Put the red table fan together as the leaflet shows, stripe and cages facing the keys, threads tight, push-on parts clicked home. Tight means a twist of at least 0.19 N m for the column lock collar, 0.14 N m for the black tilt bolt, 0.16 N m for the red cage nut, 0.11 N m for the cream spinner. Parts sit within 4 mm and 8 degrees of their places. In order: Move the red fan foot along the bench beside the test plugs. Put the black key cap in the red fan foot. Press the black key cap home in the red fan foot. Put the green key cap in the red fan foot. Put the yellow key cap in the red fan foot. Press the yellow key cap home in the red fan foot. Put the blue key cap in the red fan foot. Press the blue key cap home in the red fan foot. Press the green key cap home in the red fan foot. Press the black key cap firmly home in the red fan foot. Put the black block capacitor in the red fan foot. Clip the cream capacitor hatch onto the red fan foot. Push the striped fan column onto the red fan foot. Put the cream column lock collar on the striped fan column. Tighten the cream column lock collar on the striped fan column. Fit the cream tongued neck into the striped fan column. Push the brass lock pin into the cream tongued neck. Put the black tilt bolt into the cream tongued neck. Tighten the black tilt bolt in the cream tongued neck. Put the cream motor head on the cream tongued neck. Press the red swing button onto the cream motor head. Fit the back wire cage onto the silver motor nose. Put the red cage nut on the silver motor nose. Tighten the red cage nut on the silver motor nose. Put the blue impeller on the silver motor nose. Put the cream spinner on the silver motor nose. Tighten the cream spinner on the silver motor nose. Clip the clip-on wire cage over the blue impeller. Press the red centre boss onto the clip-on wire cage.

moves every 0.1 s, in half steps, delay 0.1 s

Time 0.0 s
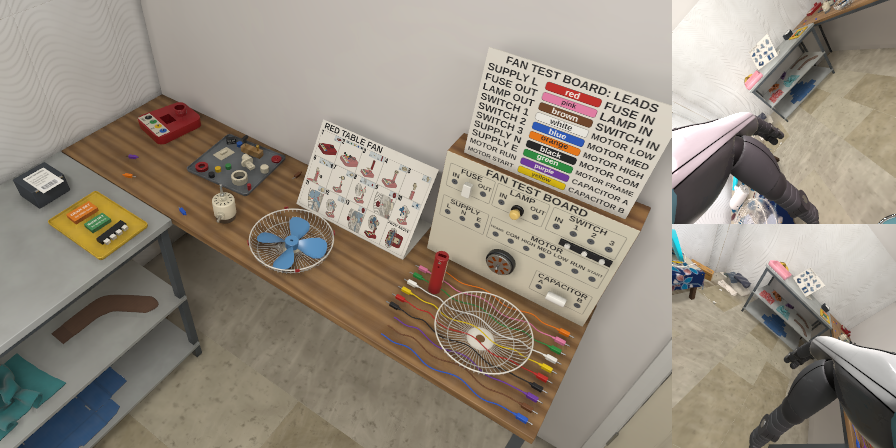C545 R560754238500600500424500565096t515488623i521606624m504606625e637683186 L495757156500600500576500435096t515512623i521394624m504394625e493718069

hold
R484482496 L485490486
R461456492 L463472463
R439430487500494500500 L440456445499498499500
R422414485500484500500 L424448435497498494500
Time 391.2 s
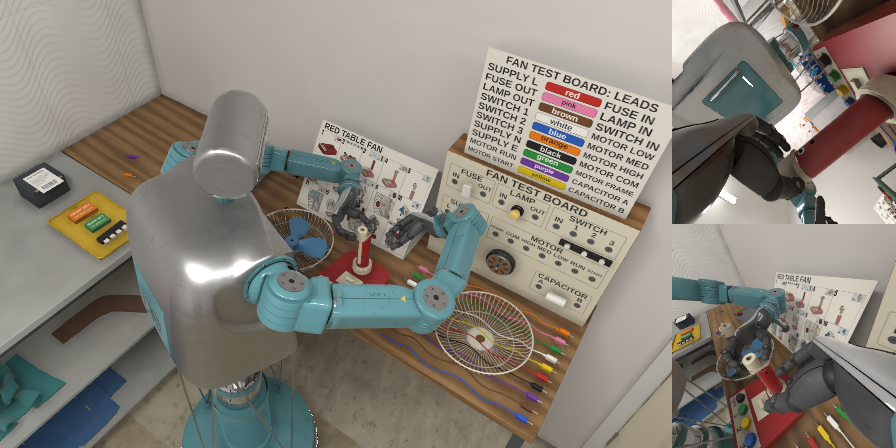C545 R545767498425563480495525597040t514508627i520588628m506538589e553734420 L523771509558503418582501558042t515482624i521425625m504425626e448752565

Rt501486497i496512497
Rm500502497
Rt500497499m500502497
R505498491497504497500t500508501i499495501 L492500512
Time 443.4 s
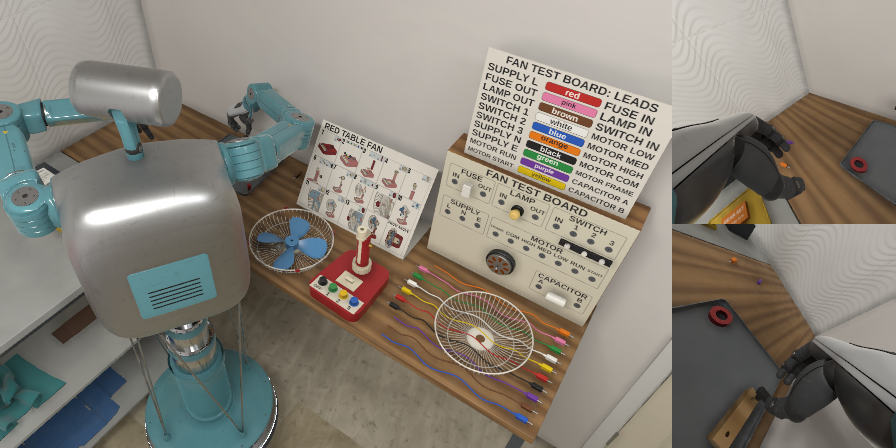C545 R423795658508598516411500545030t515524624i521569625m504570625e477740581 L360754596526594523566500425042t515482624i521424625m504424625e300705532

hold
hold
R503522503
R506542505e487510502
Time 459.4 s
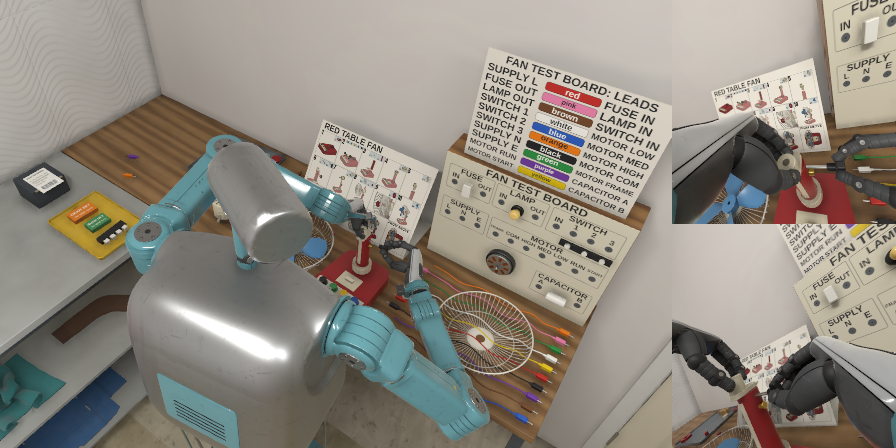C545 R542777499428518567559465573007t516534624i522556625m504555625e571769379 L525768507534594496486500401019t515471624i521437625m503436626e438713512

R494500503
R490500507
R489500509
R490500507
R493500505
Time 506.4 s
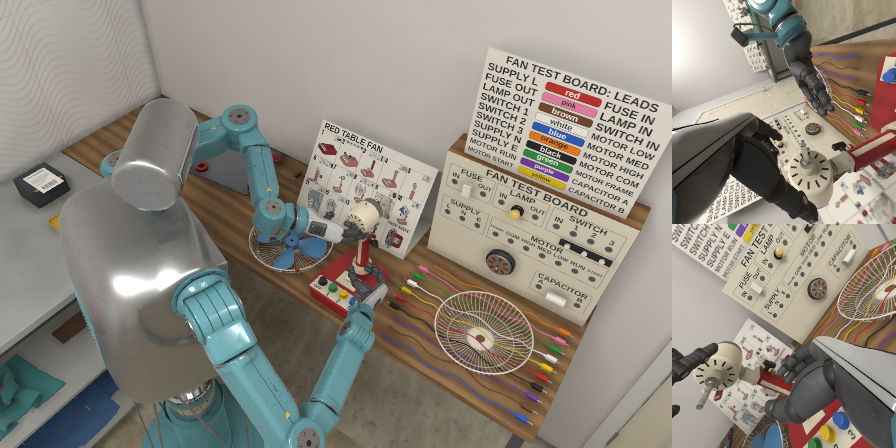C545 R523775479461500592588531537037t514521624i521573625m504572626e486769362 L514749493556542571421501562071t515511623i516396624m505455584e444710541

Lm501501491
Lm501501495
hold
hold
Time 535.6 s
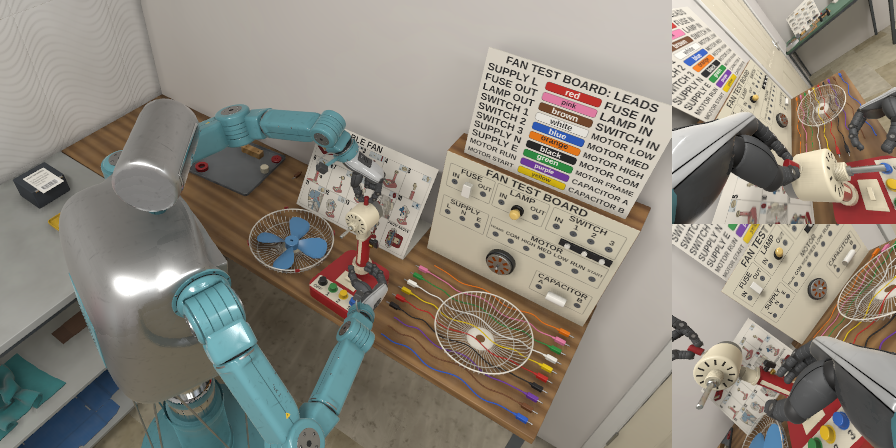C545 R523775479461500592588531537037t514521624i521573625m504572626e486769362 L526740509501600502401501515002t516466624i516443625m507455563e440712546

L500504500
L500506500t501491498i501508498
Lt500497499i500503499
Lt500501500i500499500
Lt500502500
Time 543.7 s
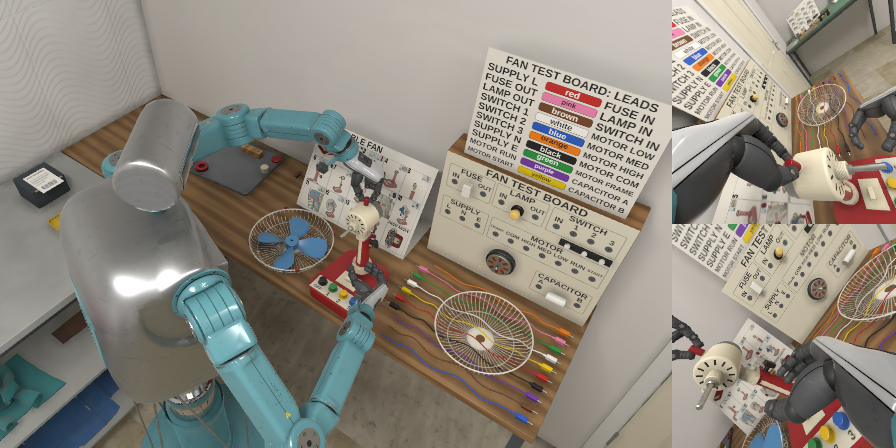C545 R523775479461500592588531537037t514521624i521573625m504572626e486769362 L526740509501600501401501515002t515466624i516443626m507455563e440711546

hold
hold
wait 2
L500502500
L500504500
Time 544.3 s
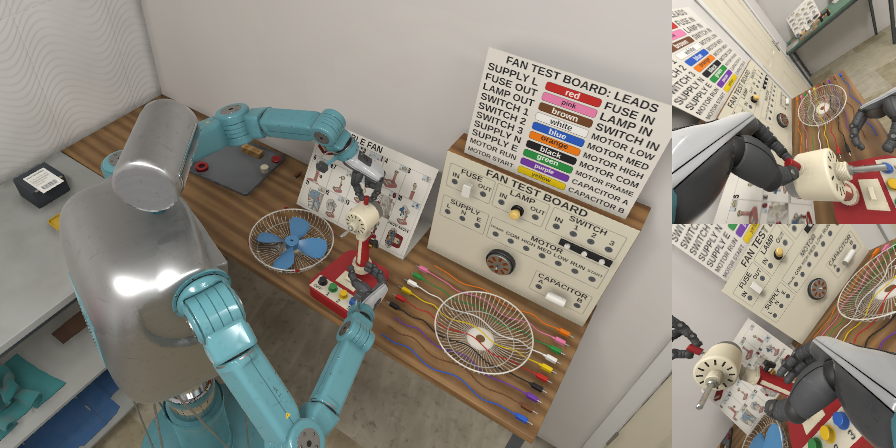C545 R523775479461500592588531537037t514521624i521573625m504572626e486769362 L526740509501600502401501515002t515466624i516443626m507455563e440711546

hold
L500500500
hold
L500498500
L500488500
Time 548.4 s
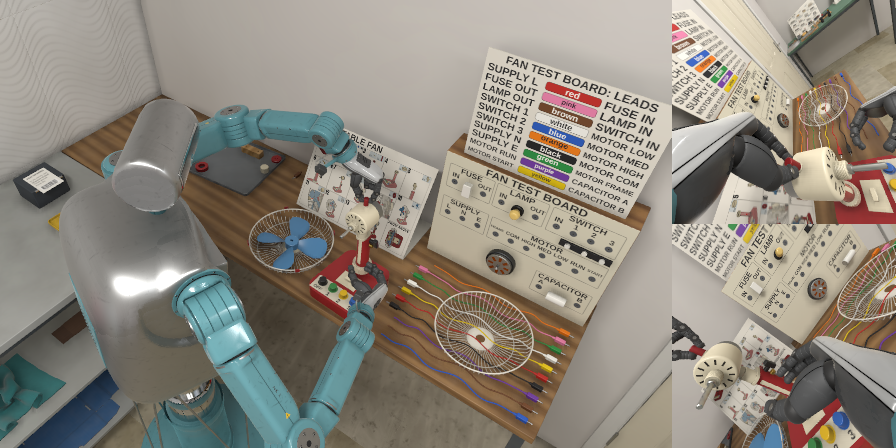C545 R523775479461500592588531537037t514521624i521573625m504572626e486769362 L526741509503600502401503515001t515465624i517443626m507455563e440713547

L500496500i505528486
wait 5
L500498500
L500500500t503479492i504522490
Lt501493498i501508498
Lt500501500i501500500
Lt500501500i500499500
Lt500501500i500498500
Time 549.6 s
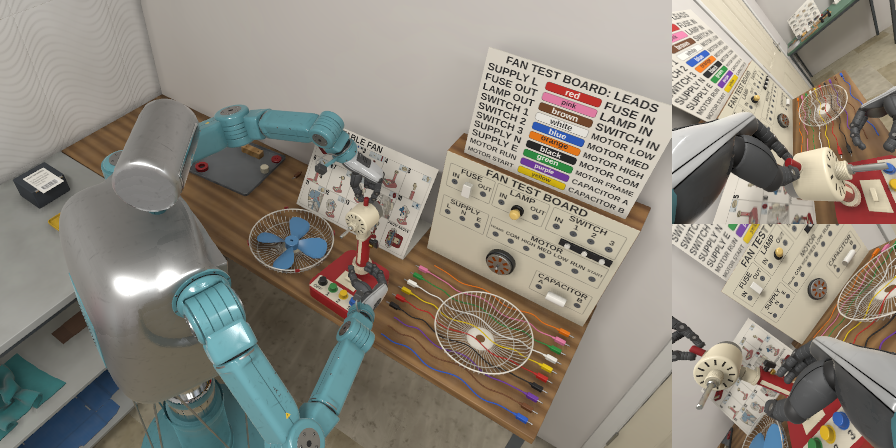C545 R523775479461500592588531537037t514521624i521573625m504572626e486769362 L526741509503600502401503515005t515468624i516442626m507455563e440713547

Lt500501500i500498500
Lt500505499i499493499m500500502
Lt500508500i499492499
Lt500505500m500501507
Lm500503506
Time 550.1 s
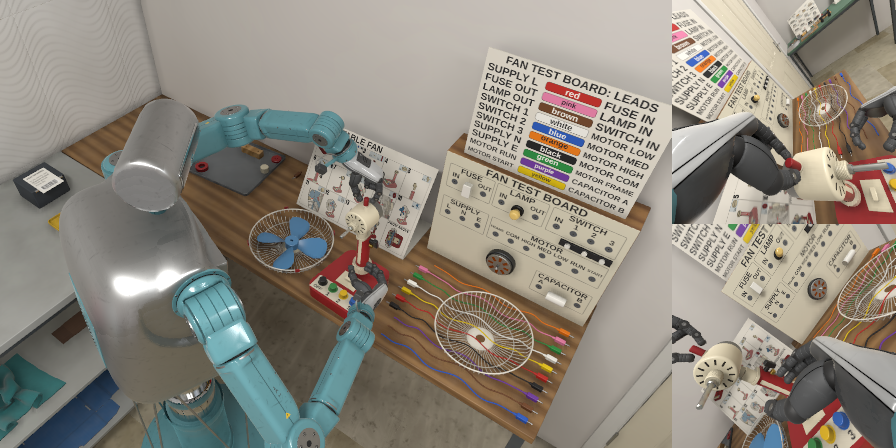C545 R523775479461500592588531537037t514521624i521573625m504572626e486769362 L526741509503600502401503515014t515474624i515434625m507455564e440713547

Lm499501506
Lt500499500m499500505
hold
hold
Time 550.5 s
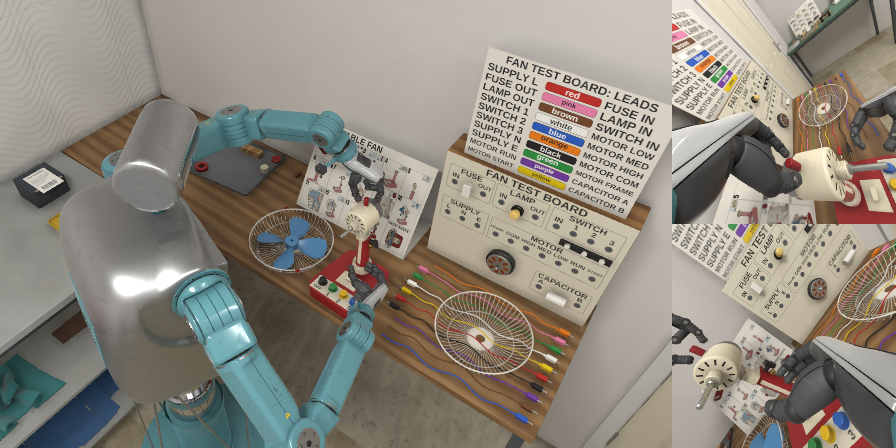C545 R523775479461500592588531537037t514521624i521573625m504572626e486769362 L526741509503600502401503515014t515474624i515432625m506457572e440713547

L500474500
L500448500m500500501e505464491
L500440500
L499448499
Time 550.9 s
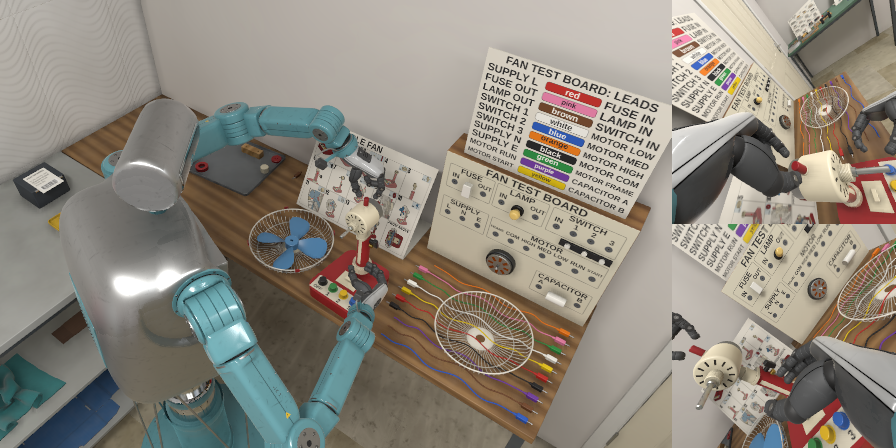C545 R523775479461500592588531537037t514521624i521573625m504572626e486769362 L526733510503600502401503515014t515474624i515432625m506457574e440707545

L500470500
hold
L500500500
hold
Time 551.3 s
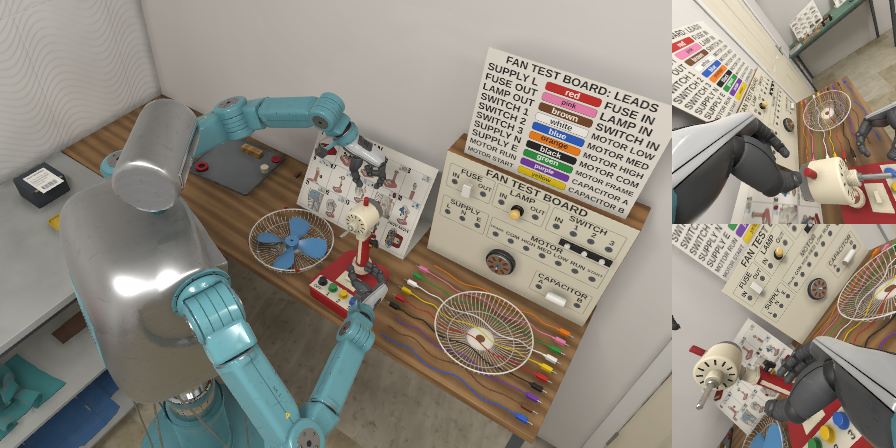C545 R523775479461500592588531537037t514521624i521573625m504572626e486769362 L526728509503600502401503515014t515474624i515432625m506457574e441705545

hold
Lt500504501i500495501m500500504
Lt500516502i500483502m499496520
Lt500527501i500471500m498475542
Lt500529499i505471498m498451544
Lt500524497i505481497m499443527
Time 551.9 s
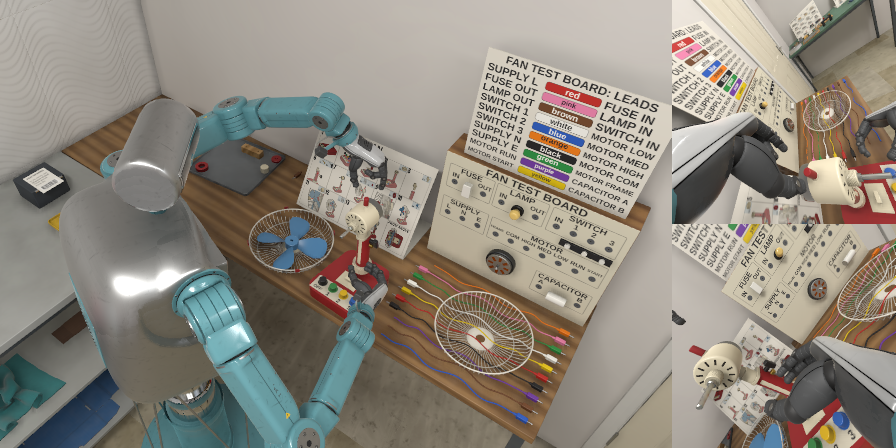C545 R523775479461500592588531537037t514521624i521573625m504572626e486769362 L526728509503600502401503515052t515494626i516408627m505444609e440705545

Li505491498
Lm500482500
hold
hold
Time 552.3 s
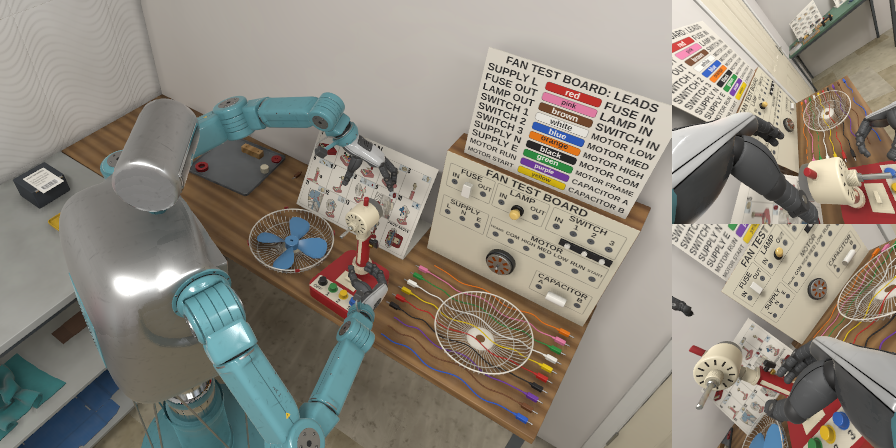C545 R523775479461500592588531537037t514521624i521573625m504572626e486769362 L526728509503600502401503515096t515512623i521395624m504395625e440705545

Lm500499500 B498495504
B495487511
B492478519
B490470526
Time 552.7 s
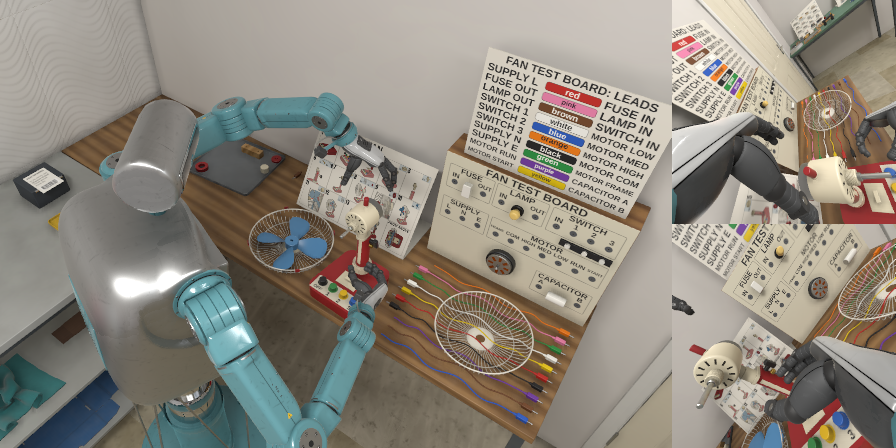C545 R523775478459500591587531539037t514521624i521573625m504572626e490769359 L525728509503600502401503513096t515512623i521395624m504394625e439705540

B487462533
B485455539
B483450544
B482445548
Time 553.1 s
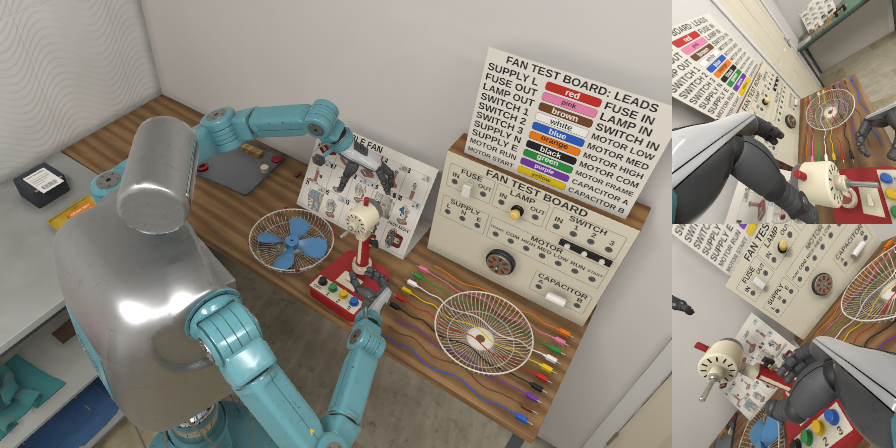C545 R524775473449500586582531548037t514521624i521573625m504572626e505769350 L523728503503600502400503502096t515512623i521395624m504394625e433705524

B481440551
B481438553
B480437555
B480437555
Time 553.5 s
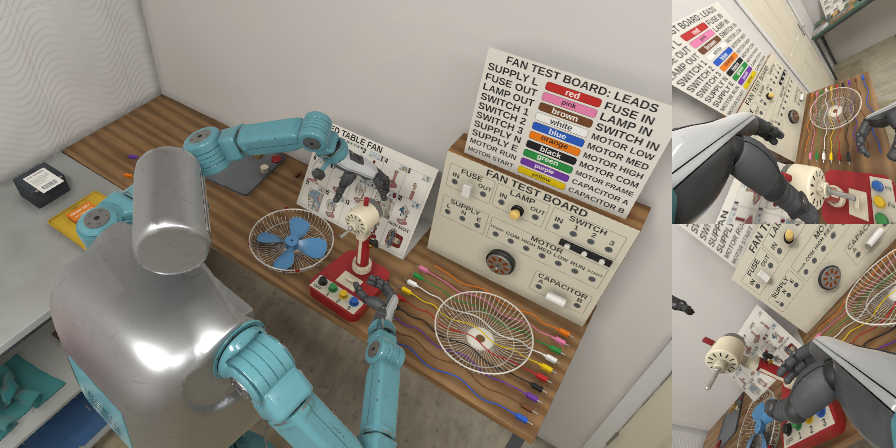C545 R526775465436500577573531561037t514521624i521573625m504572626e528769341 L520728494502600503401503486096t515512623i521395624m504394625e428705500

B480438554
B481440551
L501500501 B482444548
B483449544
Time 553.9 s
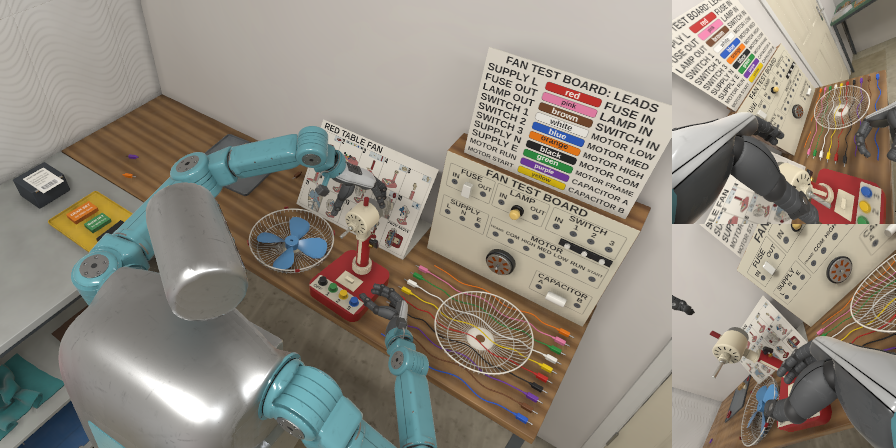C545 R530775457424500565562531572037t514521624i521573625m504572626e552769336 L519728485502600503405503470096t515512623i521395624m504394625e427705477

B485455540
B487462534
B490469527
B492478519
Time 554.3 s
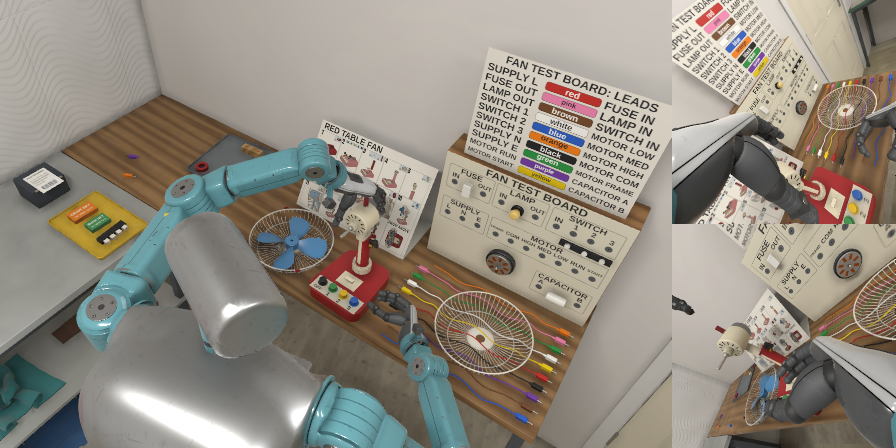C545 R533775453417500556553531579037t514521624i521573625m504572626e568769334 L519728479501600503409503459096t515512623i521395624m504394625e429705461

B495487512
B498495505
hold
hold
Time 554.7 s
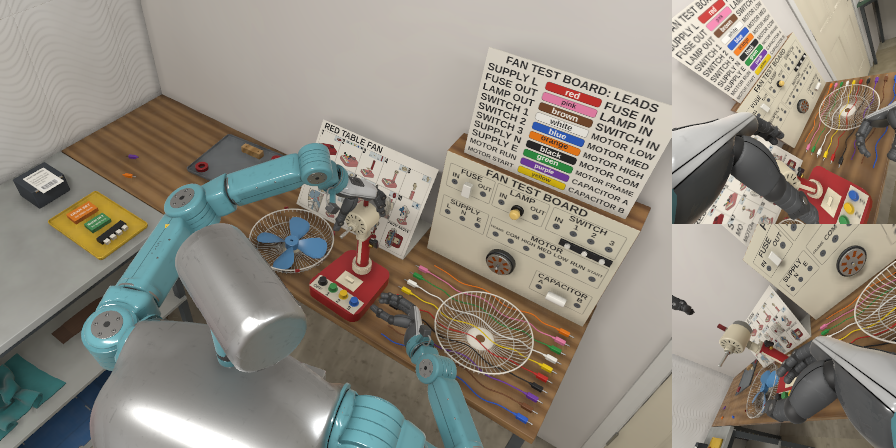C545 R534775452415500553551531580037t514521624i521573625m504572626e571769334 L519728478501600503410503456096t515512623i521395624m504394625e429705458

hold
hold
hold
hold
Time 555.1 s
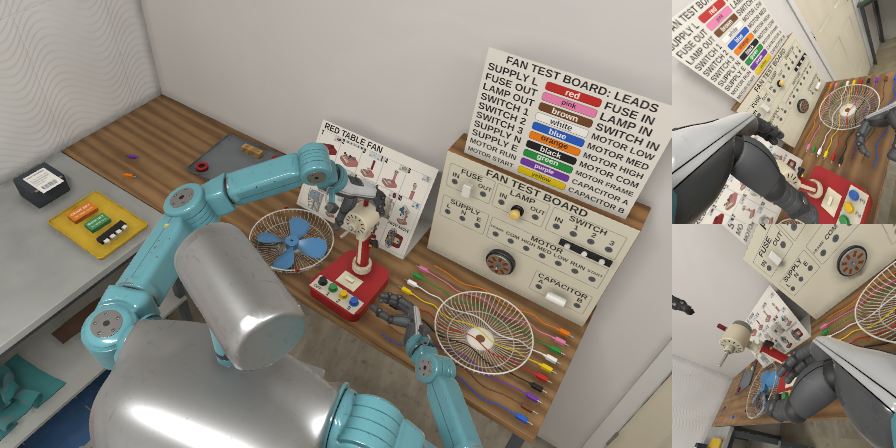C545 R534775452415500553551531580037t514521624i521573625m504572626e571769334 L519728478501600503410503456096t515512623i521395624m504394625e429705458

hold
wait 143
R534506496489506498500 L485514502493494490500t500490501i500509501m500506500
R570514491477514495500 L469530504485486478500t500485501i500515501m500511500
R593520490464522492500 L454540509476478467500t500485501i500514501m500512500
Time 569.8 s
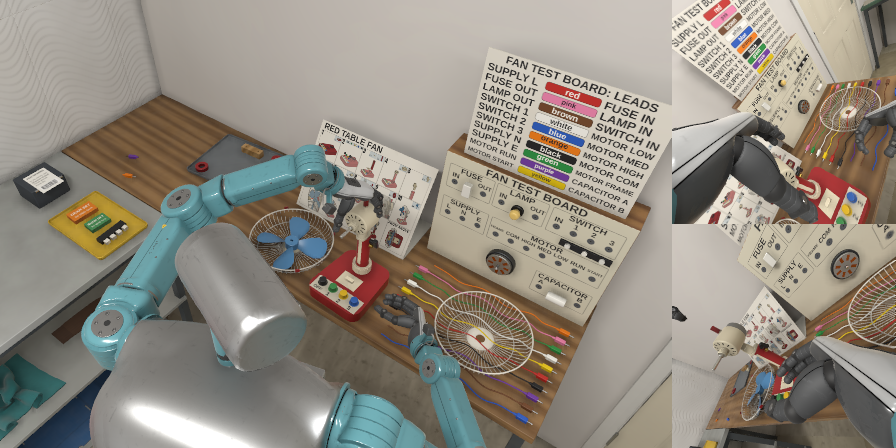C545 R542777451418506557555536575037t514521624i521572625m504572626e573767333 L517731478509600498413507452086t515503624i521404625m504400625e423710460

R606522491454528491500 L444544514469474460500t500488500i500512500m500512500
R617524491449530488500 L441546517463472455500t500487500i500512500m500512500
R620524493447532484500 L441546517461472454500t500487500i500511500m500512500
R620524493445532482500 L445544515461474456500t500489500i500506500m500512500
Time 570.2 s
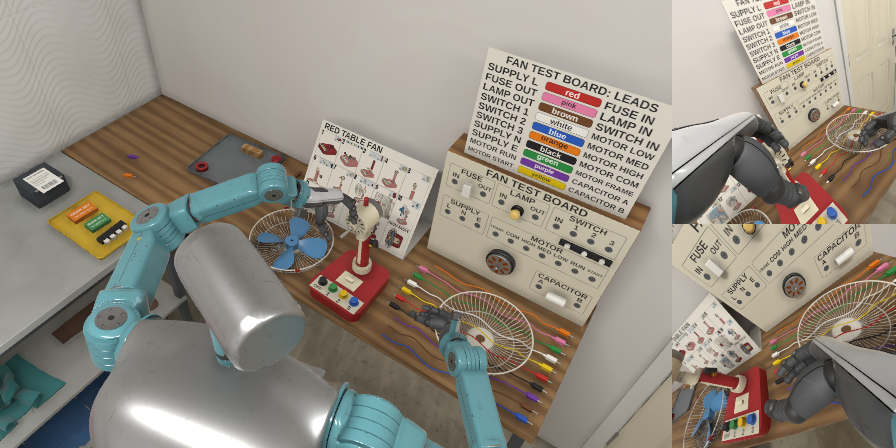C545 R566783449433535566572553545037t515521624i521572625m504572626e578761334 L506740481542588479429518432054t515487624i521420626m504416625e401728461

R619522492447532481500 L450542513462474462500t500497500i500505500m500510500
R617522491450532481500 L454540512460476463500t500498500i500504500m500505500e426558468
R617522488451530479500 L458542510462476462500m500500499e433554463
R617522488452528478500 L461542507460476463500t501490499i500507499m500502500
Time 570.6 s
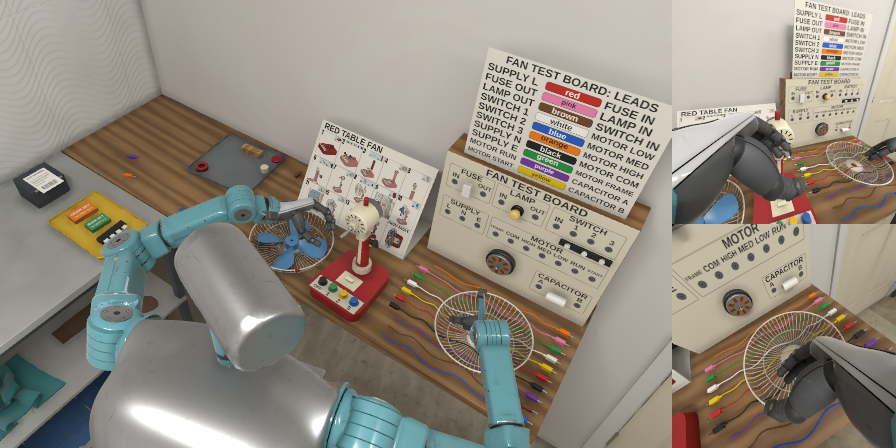C545 R593789447456567560585552506037t515521624i521572625m504572626e583755344 L496748483570564468449513415042t515482624i521425626m504424625e384742454

R616522487455528478500 L462542503457476464500t500499500i500501500m500501500
R610522487461528478500 L463546499455476464500t500494499i500504499m500504500
R604522484465526476500 L464550497452474464500t499503500i500497500m500501500
R597524486469524477500 L466552493450472465500
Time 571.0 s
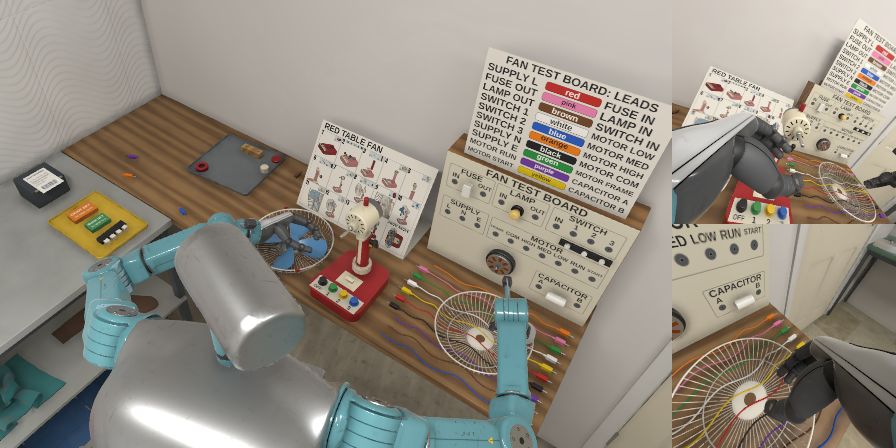C545 R618794443479588543590535474037t515521624i521572625m504572626e583751358 L489756483589531467467494406034t515477624i521429625m504427625e374754444

R589524486474520478500 L470556489448470465500m500499500
R570524489482516484500 L472558483446468467500
R549522494488510489500 L476558478446468470500
R530518497493504493500 L479560473446466473500
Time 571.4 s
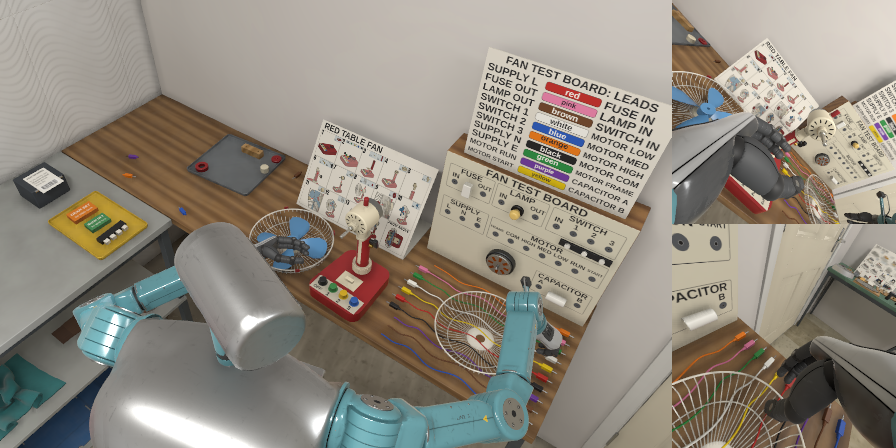C545 R634800440494595532589520459037t515521624i521572625m504572626e581749369 L483767480599497484484463408039t515480624i521426625m504426625e372770426

R514510499497502494500 L482562470447464475500
R507504501 L482562470448464480500
L480558471455466483500
L484546479467474489500
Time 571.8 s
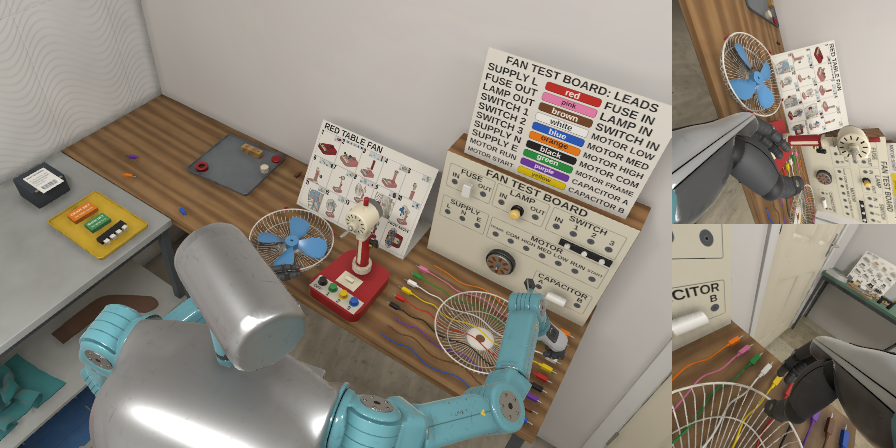C545 R637801439496595531589517458037t515521624i521572625m504572626e581749371 L478779475597481514497433425039t515480624i521426625m504426625e382786399

L487532488479482494500
L493518493489490498500
L497510497493496499500
L500504500
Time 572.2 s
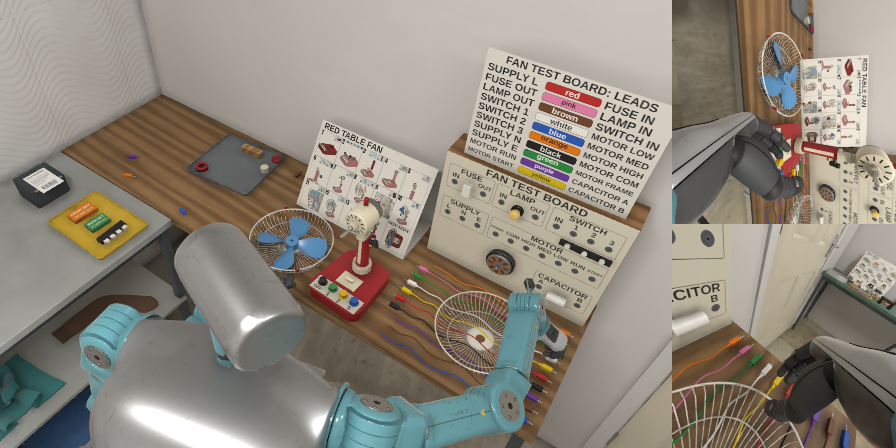C545 R637801440496595531589517458037t515521624i521572625m504572626e581749371 L476784474595480525502426433039t515480624i521426625m504426625e386788390

hold
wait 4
R500502497
hold
hold
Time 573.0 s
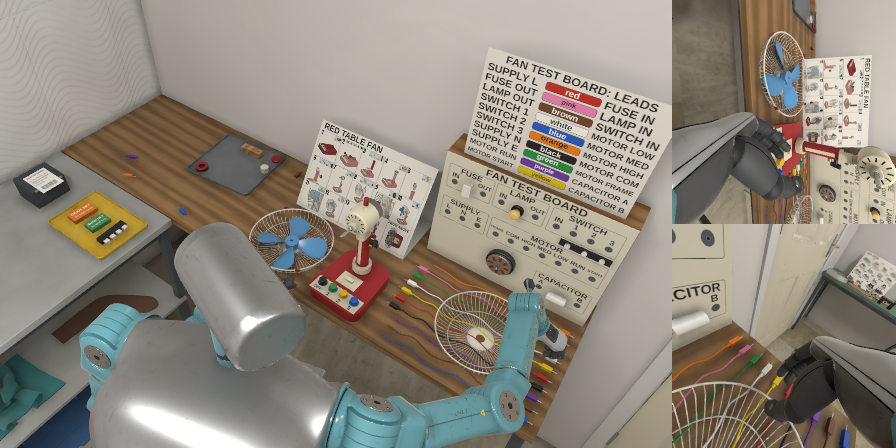C545 R637801439496595531589517458037t515521624i521572625m504572626e581749370 L476784474595480525502425434039t515480624i521426625m504426625e386788390

hold
R502524507
R502546513
R499552516
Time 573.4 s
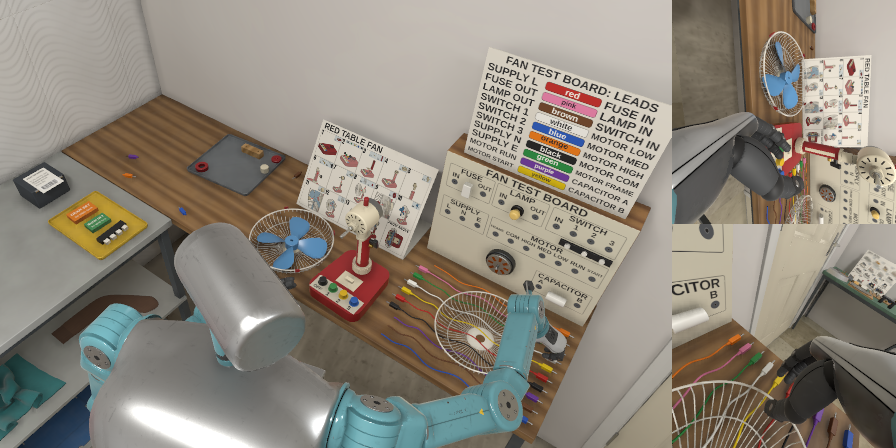C545 R637806441496595531589518458037t515521624i521572625m504572626e579750373 L476784474595480525502425434039t515480624i521426625m504426625e386788390

R499540513
R499522507
hold
hold
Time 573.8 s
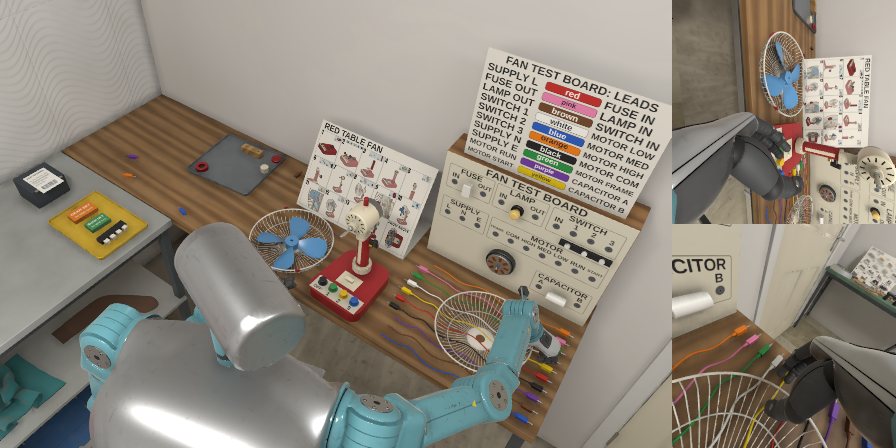C545 R637812442496595531589517458037t515521624i521572625m504572626e577751377 L476784474595480525502425434039t515480624i521426625m504426625e386788390

Rt501503500i500497500m500497500
Rt501505500i500495500m500494500
Ri500495500
Rt500504500i500495500m500494500
Rt500504500i500495500m500494500
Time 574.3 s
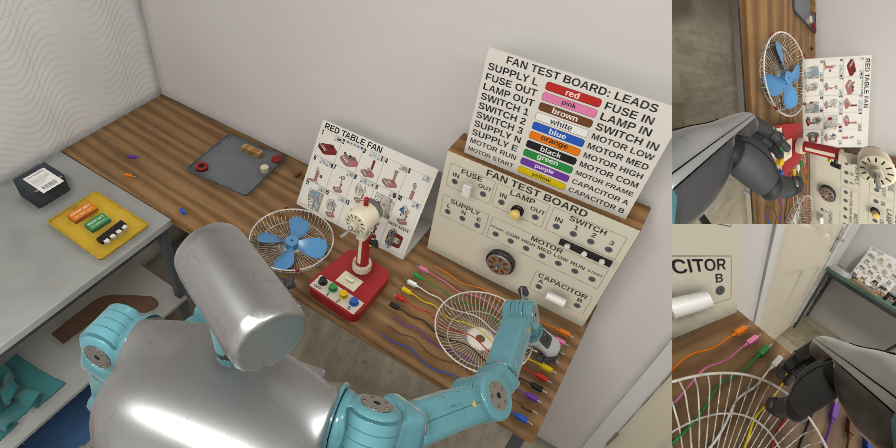C545 R637812442496595531589517458027t515525624i521567625m504567626e577751377 L476784474595480525502425434039t515480624i521426625m504426625e386788390

Rt500504500i500495500m500494500
Rt500504500i500495500m500494500
Rt500504500i500495500m500494500
Rt500504500i500495500m500494500
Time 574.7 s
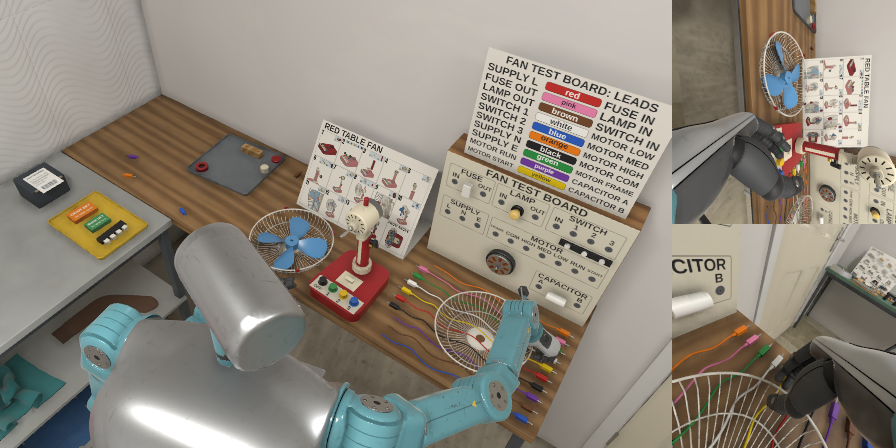C545 R637812442496595531589517458016t515530624i521561626m504559626e577751377 L476784474595480525502425434039t515480624i521426625m504426625e386788390

Rt500505500i500494500m500494500
Rt500505500i500494500m500494500
Rt500505500i500494500
Rt500505500i500495499m500498499
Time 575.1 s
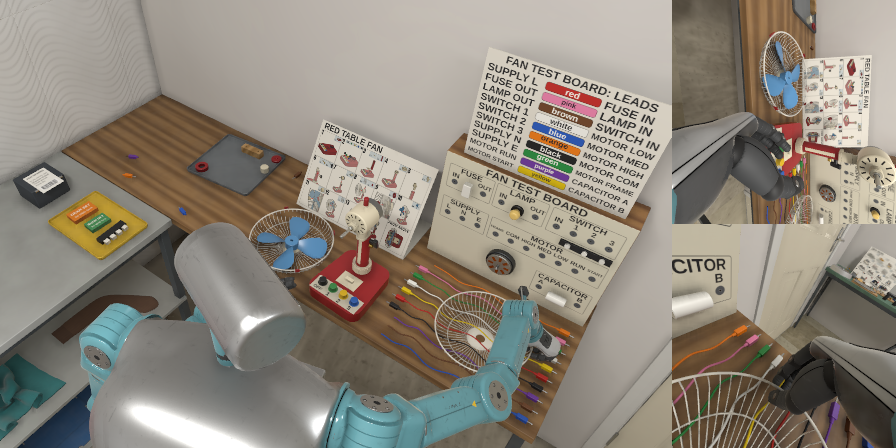C545 R637812442496595531589517458003t516535624i521554626m504552626e577751377 L476784474595480525502425434039t515480624i521426625m504426625e386788390

Rt499505500
Rt501510496i499493497m500495498
Rt502521491i498486494m500491496
Rt504529485i498480490m501489494
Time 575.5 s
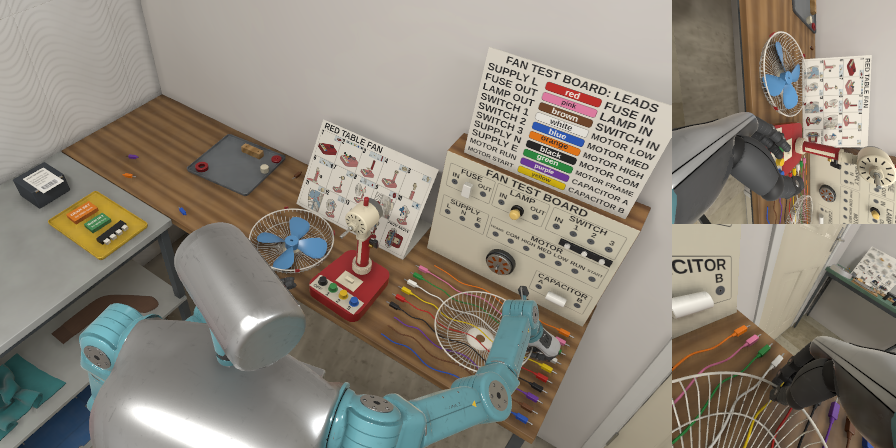C545 R637812442496595531589517458000t515538624i521551625m504550625e577751377 L476784474595480525502425434039t515480624i521426625m504426625e386788390

Rt504528486
Rt504528486m501489494
hold
hold
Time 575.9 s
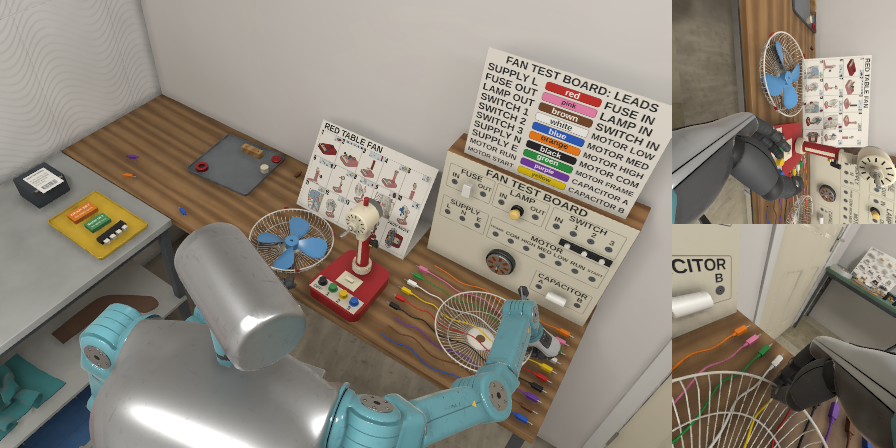C545 R637812442496595531589517458000t515540624i520550625m506550625e577751377 L476784474595480525502425434039t515480624i521426625m504426625e386788390

R500478500
R500454500
R500442500
R500442500e518480492
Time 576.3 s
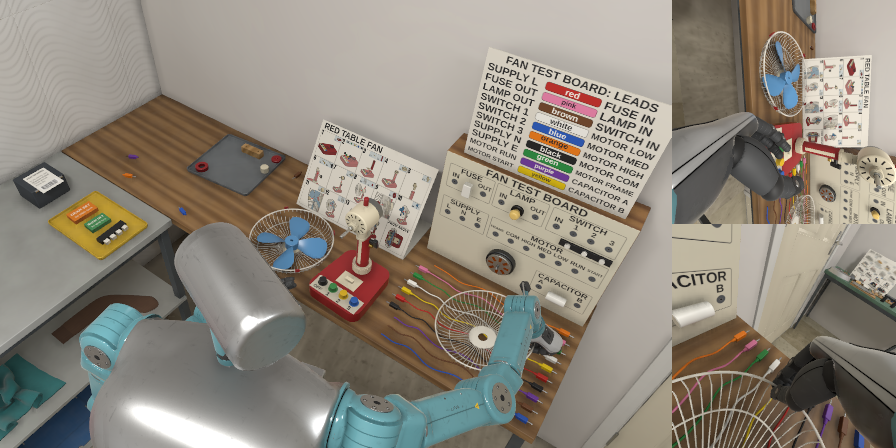C545 R637804442496595531589517458000t515539624i520550625m506550625e579749374 L476784474595480525501425434039t515480624i521426625m504426625e386788390

R501450501e514478494
R500460500e513482495
R500472500e507490498
R500484500
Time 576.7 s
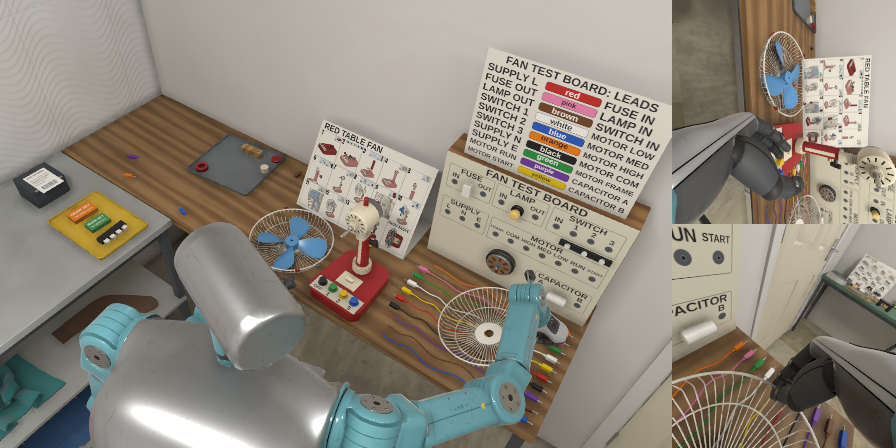C545 R637795442497595531589517458000t515538624i520549624m506550625e581746373 L476784474595480525502425434039t515480624i521426625m504426625e386788390

Rt505530486i499484492m499488493
R500498500
hold
Ri499483492m502492496
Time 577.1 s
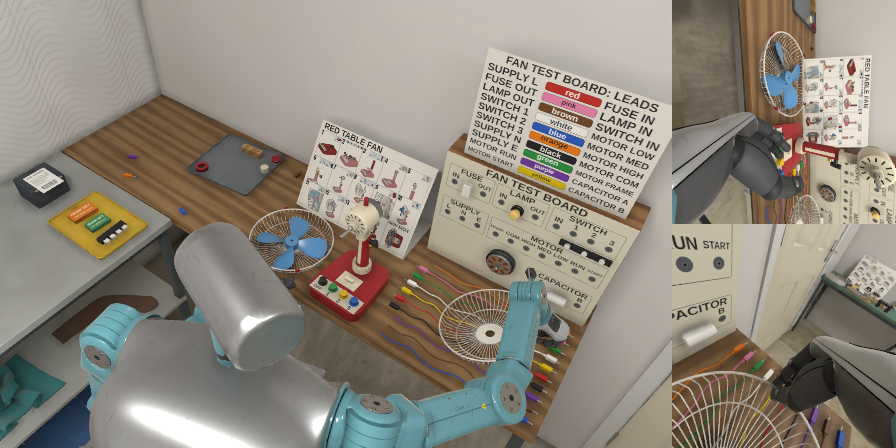C545 R637794442496595531589517458000t515538624i520549624m502548624e581745373 L476784474595480525502425434039t515480624i521426625m504426625e386788390

hold
hold
R489474503497494492500
R479450505492488482500
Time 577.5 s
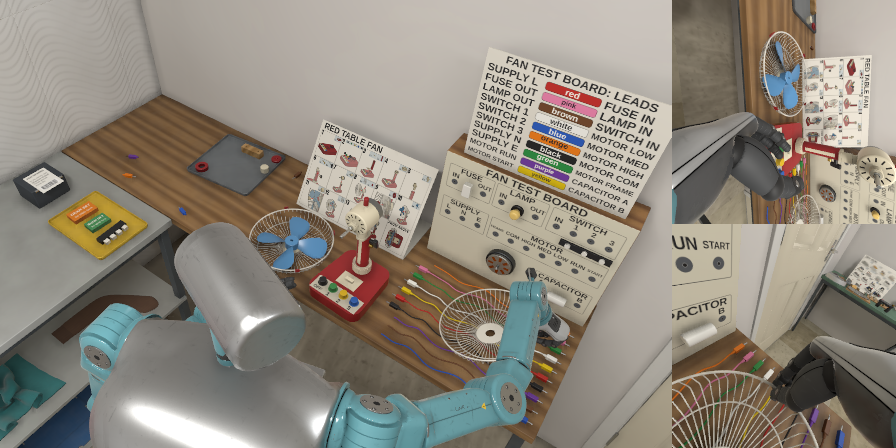C545 R636792443498595530590515459000t515538624i520549625m502548625e582745372 L476784474595480525502425434039t515480624i521426625m504426625e386788390

R470438503488482475500
R466440501487480469500
R462444500489478468500
R460448499492478468500
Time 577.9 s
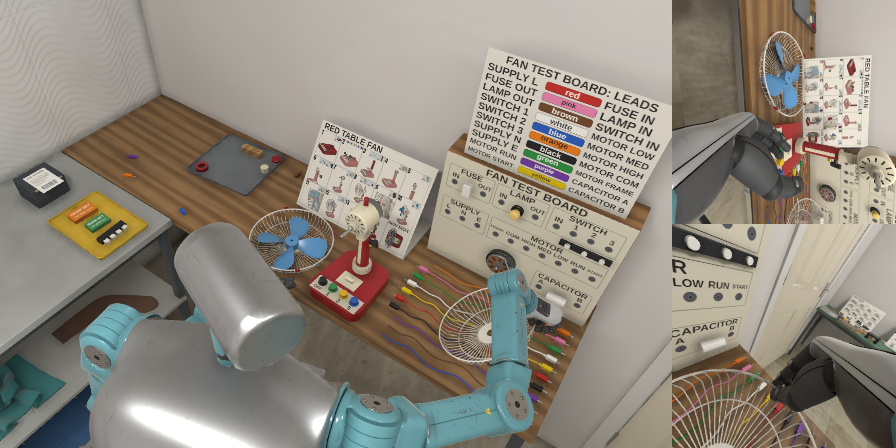C545 R629779443516596523596491472000t515538624i520549625m502548625e584745367 L476784474595480525501425434039t515480624i521426625m504426625e386788390

R459452495492478468500
R457456493491480465500
R454460493494478465500
R453462495496478466500t504530485i499483491e510490477
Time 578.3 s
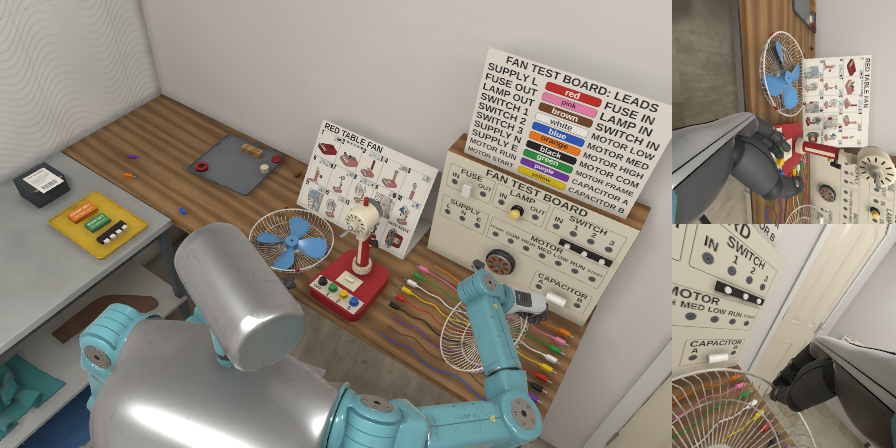C545 R621769442538590522593464489000t515538624i520549625m503548624e586745361 L476784474595480525501425434039t515480624i521426625m504426625e386788390

R449464494496478466500
R446464497499478466500
R445468495500478465500
R442468495501478466500
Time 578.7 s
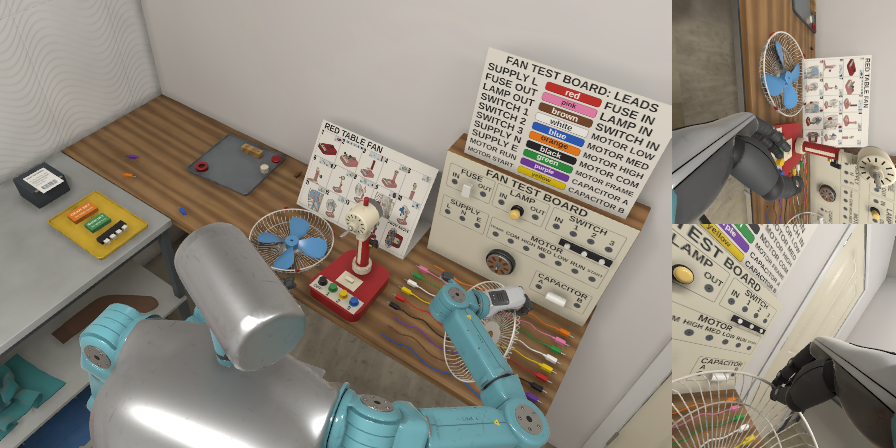C545 R610761441556578529580441504000t515538624i521548625m502548625e587743357 L476784474595480525501425434039t515480624i521426625m504426625e386788390

R438470497504478466500
R433472499504478466500
R429472500506476467500
R426470500509476467500e499502501
